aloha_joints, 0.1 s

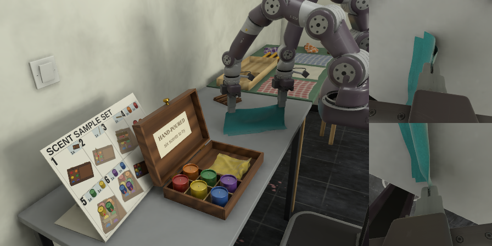R joints -29 15 36 115 4 13 -16, 312 -48 104, 0 2 -100, 64 -77 -2, 2. L joints -12 36 25 84 0 34 53, 485 96 106, 1 0 -100, 65 -76 0, 2. Torso joints 733. Base. Camera 14 1201 650, 49 -75 -45, -85 -52 -6
[-0.218, 0.626, 0.433, 1.472, -0.004, 0.602, 0.924, 0.02, -0.498, 0.259, 0.632, 2.008, 0.077, 0.229, -0.276, 0.02, 0.733, 0.000, 0.000, 0.000]

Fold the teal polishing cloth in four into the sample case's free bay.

[-0.249, 0.721, 0.414, 1.382, -0.001, 0.610, 0.951, 0.04, -0.422, 0.317, 0.658, 1.963, 0.075, 0.188, -0.350, 0.02, 0.733, 0.000, 0.000, 0.000]
